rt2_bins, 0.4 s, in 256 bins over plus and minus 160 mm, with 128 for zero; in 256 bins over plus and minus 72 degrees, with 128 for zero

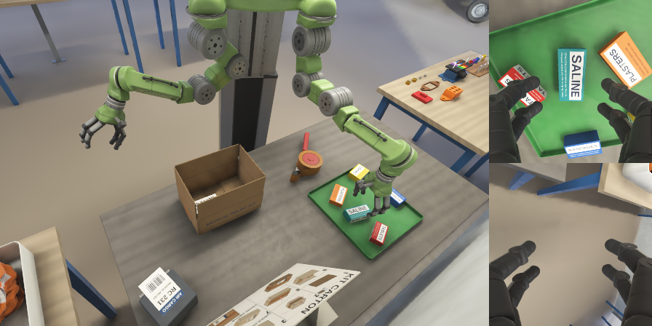R 307 -598 200, 33 -47 -82, 47 -67 58, 86, tips 19 -51 147, 18 51 147, -18 51 146, -18 -51 147. L 585 352 96, 0 0 -100, -99 -16 0, 75, tips 18 45 146, 18 -46 146, -18 -46 146, -18 45 146. Base. Camera 1086 -235 910, -66 15 -73, 14 99 7

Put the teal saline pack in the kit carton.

0 128 128 128 128 128 128 83 128 128 128 128 128 128 128 128 128 128 128 128 129 125 91 128 128 128 126 128 124 128 128 133 128 128 133 128 128 123 128 128 128 128
